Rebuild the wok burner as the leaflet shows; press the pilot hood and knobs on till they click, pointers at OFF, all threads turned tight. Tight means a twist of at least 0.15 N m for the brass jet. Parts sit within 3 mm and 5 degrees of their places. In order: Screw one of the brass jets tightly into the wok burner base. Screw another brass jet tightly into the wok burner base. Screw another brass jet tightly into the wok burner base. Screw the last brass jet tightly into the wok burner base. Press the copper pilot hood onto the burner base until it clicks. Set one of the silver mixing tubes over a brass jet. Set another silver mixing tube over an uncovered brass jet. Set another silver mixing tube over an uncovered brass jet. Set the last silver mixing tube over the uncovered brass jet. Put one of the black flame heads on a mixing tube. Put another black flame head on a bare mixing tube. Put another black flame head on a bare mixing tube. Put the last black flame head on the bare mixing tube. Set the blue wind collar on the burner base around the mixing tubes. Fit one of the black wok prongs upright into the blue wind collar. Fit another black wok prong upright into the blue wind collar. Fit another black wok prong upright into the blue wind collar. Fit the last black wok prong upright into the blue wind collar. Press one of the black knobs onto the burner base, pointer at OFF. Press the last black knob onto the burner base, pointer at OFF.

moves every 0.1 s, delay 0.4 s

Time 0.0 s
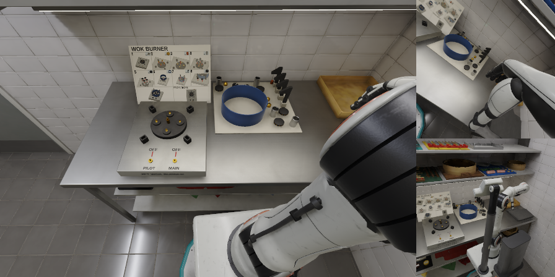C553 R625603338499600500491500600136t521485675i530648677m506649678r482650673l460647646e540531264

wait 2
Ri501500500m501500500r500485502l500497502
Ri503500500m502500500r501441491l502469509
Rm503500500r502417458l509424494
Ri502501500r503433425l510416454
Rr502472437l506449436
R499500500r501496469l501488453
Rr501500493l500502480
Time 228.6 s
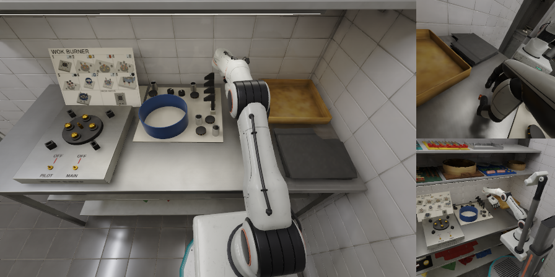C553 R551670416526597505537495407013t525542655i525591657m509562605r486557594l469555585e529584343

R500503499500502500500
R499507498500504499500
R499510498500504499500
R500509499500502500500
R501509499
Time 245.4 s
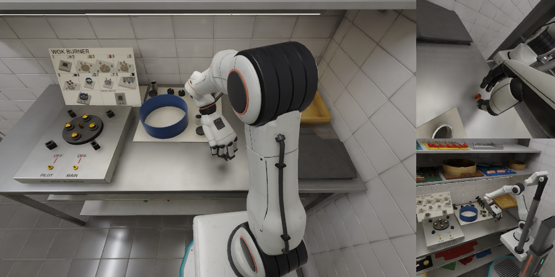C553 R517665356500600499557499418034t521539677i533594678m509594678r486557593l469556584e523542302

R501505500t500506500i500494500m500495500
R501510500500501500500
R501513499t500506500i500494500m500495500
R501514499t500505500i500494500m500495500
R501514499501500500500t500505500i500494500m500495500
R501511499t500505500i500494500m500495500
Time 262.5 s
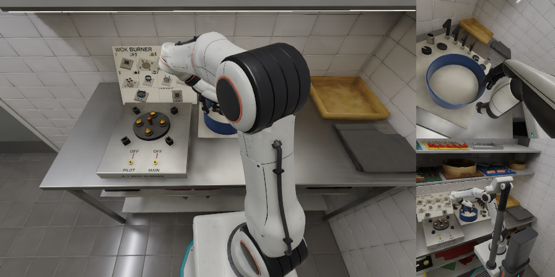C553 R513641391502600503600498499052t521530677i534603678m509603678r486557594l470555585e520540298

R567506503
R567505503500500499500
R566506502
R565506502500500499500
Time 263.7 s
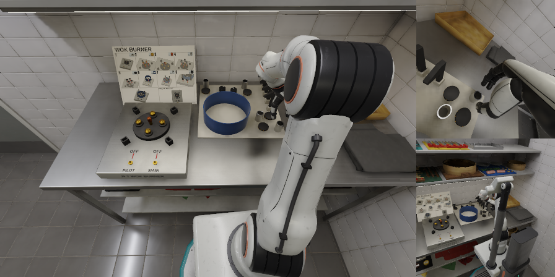C553 R588654394498600499600502499052t521530677i534603678m509603678r486557594l470555585e543540300

R500499499
hold
hold
R499499499
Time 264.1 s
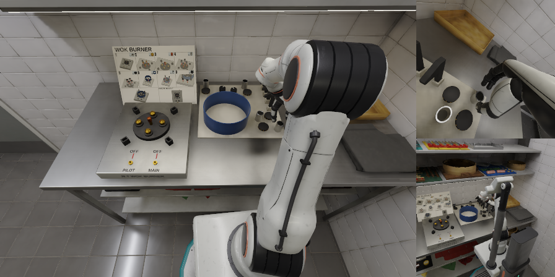C553 R589658394499600500600501499052t521530677i534603678m509603678r486557594l470555585e543541302

hold
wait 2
R500495499
R500491499
hold
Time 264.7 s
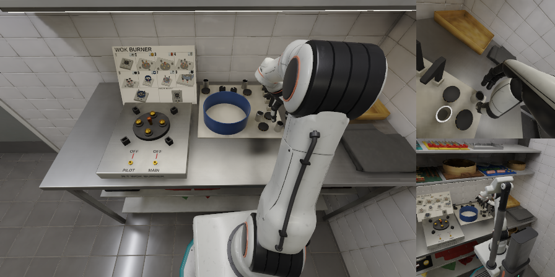C553 R589658394500600500600500499052t521530677i534603678m509603678r486557594l470555585e543540302

R501498499500501500500
R501504499
R500507499
R500505499
R500501499
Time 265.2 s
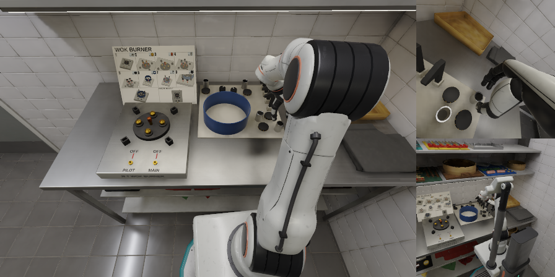C553 R589656394500600500600500499052t521530677i534603678m509603678r486557594l470555585e543540301

hold
hold
R500504499t500506500i500495500m500495500
R500510499
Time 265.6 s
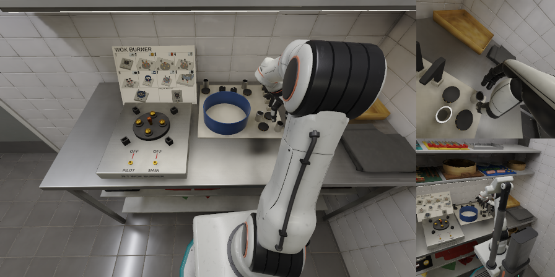C553 R589658394500600500600500498052t521530677i534603678m509603678r486557594l470555585e543541302

R500514499t500506500i500495500m500495500
R500514500500499500500t500505500i500495500m500495500
R499513499t500504500i500495500m500495500
R500511499t500504500i500495500m500495500
R500506499t500505500i500495500m500495500
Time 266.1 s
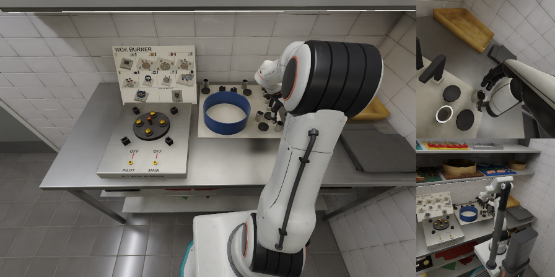C553 R589661394500600500600500499043t521535677i534599678m509599678r486557594l470555585e543541303

Rt500505500i500495500m500495500
Rt500499500i500495500m499500500
Rt500504499i499499500m500498499
Rt501511497i499497499m500496498r500500497l500501497
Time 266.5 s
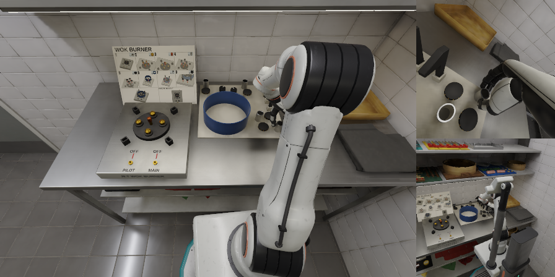C553 R589666394500600499600500499032t521540677i534593678m509592678r486557594l470555585e544543306

Rt501513496i499497498m500495498r500500496l501500496
Rt501511497i499496498r500500496l501501496
Rt501511497i499494498m500494498r500500496l501501496
R500498499r500500496
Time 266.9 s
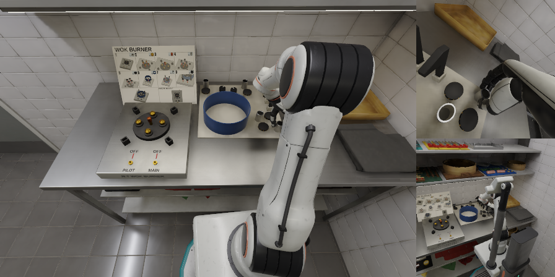C553 R589667394500600499600500499029t521540677i534590678m509591678r486557594l470555585e544543306

R500491499r500501496l500501497
R499483499t500512498r500501496l500501497
R496470499t500513497i499493499m499493498r500501496l500501497
R491459498t501514497r499501496l500501497
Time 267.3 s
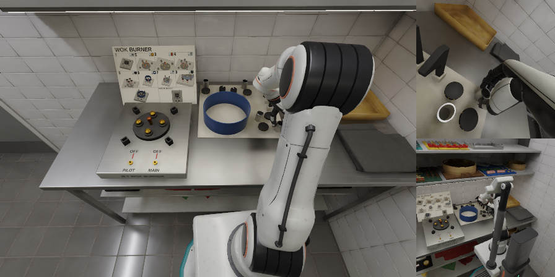C553 R589667394500600499600500499027t522542676i534591678m509591678r486557588l470557579e544543306

R478453496t501515496i499492498m500492497r499501497l500501497
R463456494r500501497
R449467493r500502498
R440480492
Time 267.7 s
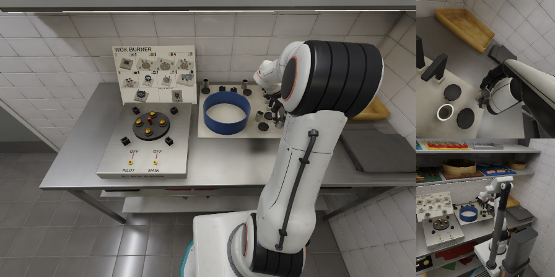C553 R588658394500600500600500499027t521542677i534590678m509591678r486558583l470558575e543541302

R436491492
R435495492
R435496491
R434496491
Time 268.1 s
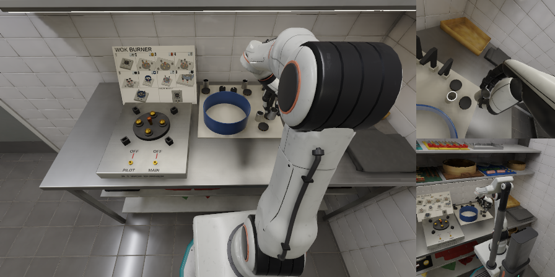C553 R571641392500600500600500499027t521542677i534590678m509591678r486560580l469559573e538536293

R435497491
R435497491
R435497491
R435497490
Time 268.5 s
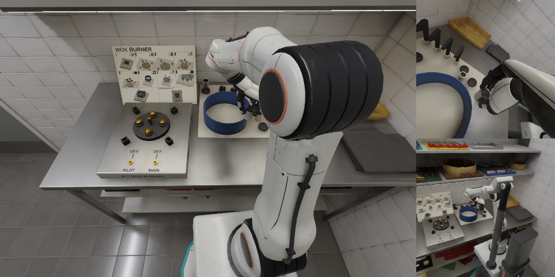C553 R543639389501600500600499499027t521542677i534590678m509591678r486560580l469559573e532536290

R436497490
R435496491
R435497491
R436497491499500501500
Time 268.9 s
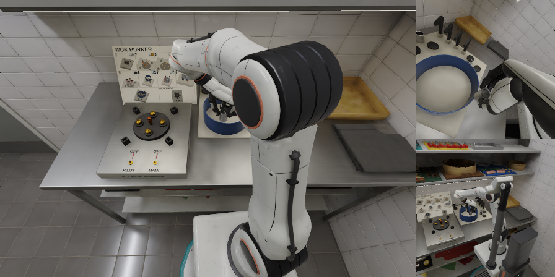C553 R515638385501600500600499499027t521542677i534590678m509591678r486560580l469559573e524537292

R435497491
R435497491
R436497491
R437497491
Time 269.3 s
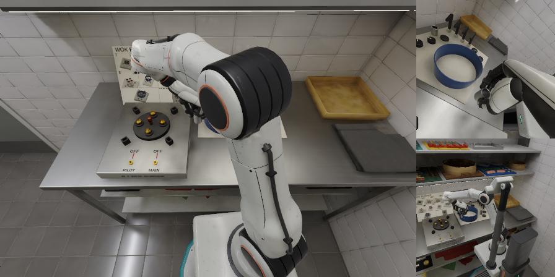C553 R487636381502600500600498499027t521542677i534590678m509591678r486560580l469559573e513542297

R440497491
R445499492
R458504494
R470509496
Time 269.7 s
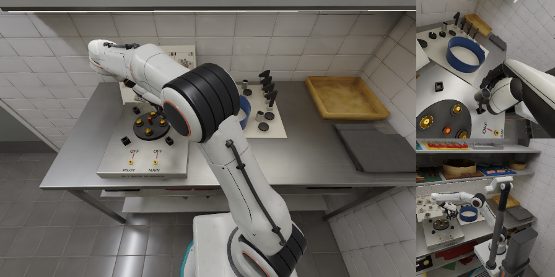C553 R459635378502600499600498499027t521542677i534590678m509591678r486560580l469559573e499550302

R485512498
R495513499
R500508499
hold
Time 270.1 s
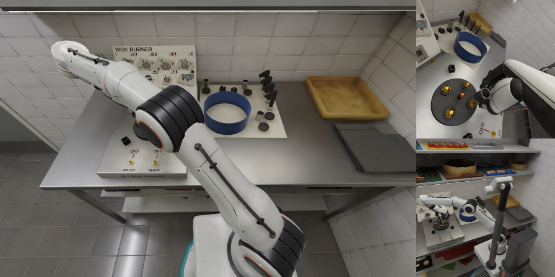C553 R438636375502600499600498499027t521542677i534590678m509591678r486560580l469559573e485563306

hold
R501498499500500501500
hold
R502499499
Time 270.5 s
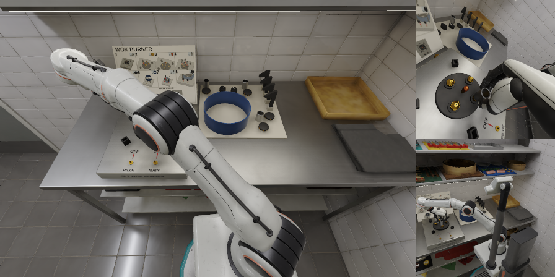C553 R435640375501600499600499499027t521542677i534590678m509591678r486560580l469559573e482567307

R502500499t502515496r499501499
R502503499
R502506499
R502508499
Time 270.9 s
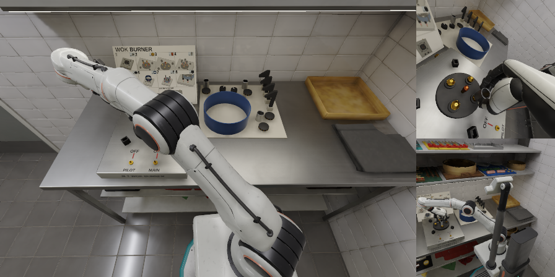C553 R435640375500600499600500499027t521542677i534590678m509591678r486560580l469559573e482567307

R502509499
R501509499
R501508499
R501505499
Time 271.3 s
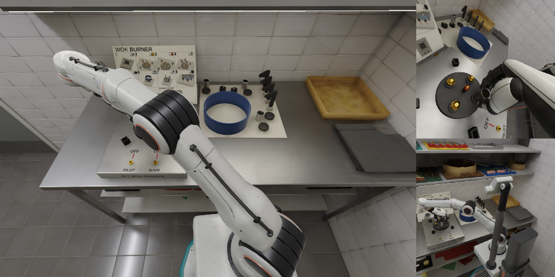C553 R435643375500600499600500499027t522542677i534590678m509591678r485560579l469559572e482567307

hold
R501500499
hold
hold
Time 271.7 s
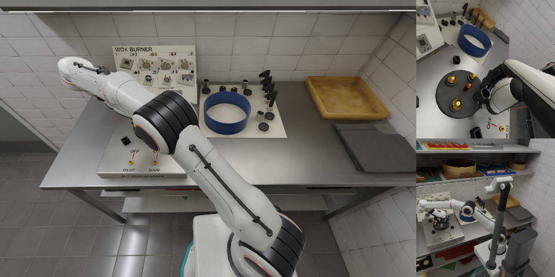C553 R435647375500600499600500499027t522542677i534590678m509590678r485560579l469559572e482567307

R501499499t501508498i499496499m500496499
R502497499t499500500i500499500m500499500
Rt500499500i500501500m500501500
R501498499t500499500i500502500m500502500
Rt500499500i500503500m500502500
Rt500498500i500503500m500503500
Rt500494500i500507500m500507500r500500504l500499502
